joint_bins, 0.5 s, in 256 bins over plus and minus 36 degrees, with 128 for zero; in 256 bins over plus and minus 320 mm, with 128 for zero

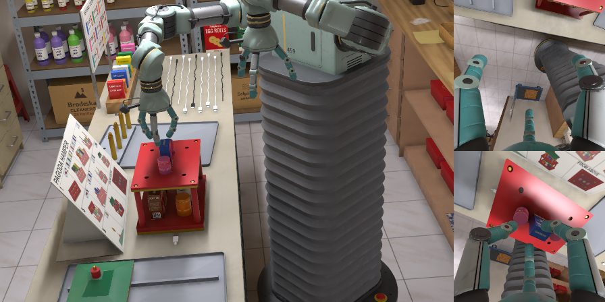R joints 96 21 -97 74 -117 105 -28, 589 -111 269, 1 0 -100, -67 -74 0, 45, tips 0 -31 147, 27 15 147, -26 15 146. L joints 116 37 -85 107 -110 130 -63, 424 165 464, 0 0 -100, 0 -100 0, 142, tips 0 82 147, 71 -41 147, -71 -41 147. Torso joints 503. Base. Camera 1465 1316 1124, -54 -69 -49, -76 65 -8

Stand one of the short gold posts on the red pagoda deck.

128 196 129 185 119 131 129 82 128 128 128 128 128 128 128 128 128 128 128 128 128 128 128 128 255 128 128 128 128 128 128 128 128 128 128 128 128 128
